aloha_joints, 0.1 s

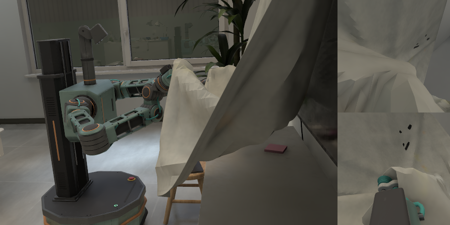R joints 80 62 108 117 -66 54 -164, 585 -412 971, 74 -35 57, -43 -90 0, 40. L joints 99 -17 72 33 -25 23 -39, 772 -216 911, 74 -50 45, -67 -51 53, 40. Torso joints 264. Camera 727 -1664 1114, -16 96 -24, 99 15 -6
[1.730, -0.300, 1.251, 0.579, -0.432, 0.406, -0.680, 1.00, 1.401, 1.077, 1.887, 2.047, -1.152, 0.943, -2.857, 1.00, 0.264]

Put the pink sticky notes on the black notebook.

[1.782, -0.298, 1.237, 0.593, -0.428, 0.425, -0.698, 1.00, 1.401, 1.078, 1.887, 2.047, -1.152, 0.944, -2.858, 1.00, 0.264]
